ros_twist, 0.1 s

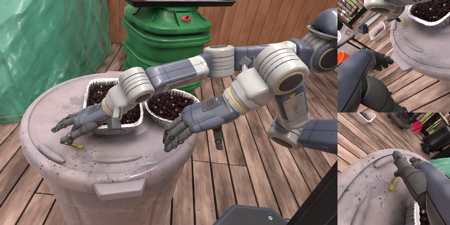R 721 10 845, 5 -5 -100, 100 -1 5, 12, tips 56 103 76, 21 106 124, 4 154 102, -18 145 97, -39 121 88. L 451 88 962, 0 0 -100, -100 0 0, 96, tips 15 12 123, 21 -106 124, 4 -106 125, -13 -107 122, -28 -104 102. Camera 529 478 1327, -2 -81 -59, -99 -5 11

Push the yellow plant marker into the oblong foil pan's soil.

right_twist: {linear: {x: -0.033, y: -0.048, z: 0.019}, angular: {x: -0.30, y: 0.04, z: 0.49}}
right_gripper: {position: 0.012}
right_thumb: {thumb_x: 0.000, thumb_y: 0.000, thumb_z: 0.000}
right_index: {index_x: 0.000, index_y: 0.000, index_z: 0.000}
right_middle: {middle_x: 0.000, middle_y: 0.000, middle_z: 0.000}
right_ring: {ring_x: 0.000, ring_y: 0.000, ring_z: 0.000}
right_little: {little_x: 0.000, little_y: 0.000, little_z: 0.000}
left_twist: {linear: {x: 0.000, y: 0.000, z: 0.000}, angular: {x: 0.00, y: 0.00, z: 0.00}}
left_gripper: {position: 0.096}
left_thumb: {thumb_x: 0.000, thumb_y: 0.000, thumb_z: 0.000}
left_index: {index_x: 0.000, index_y: 0.000, index_z: 0.000}
left_middle: {middle_x: 0.000, middle_y: 0.000, middle_z: 0.000}
left_ring: {ring_x: 0.000, ring_y: 0.000, ring_z: 0.000}
left_little: {little_x: 0.000, little_y: 0.000, little_z: 0.000}
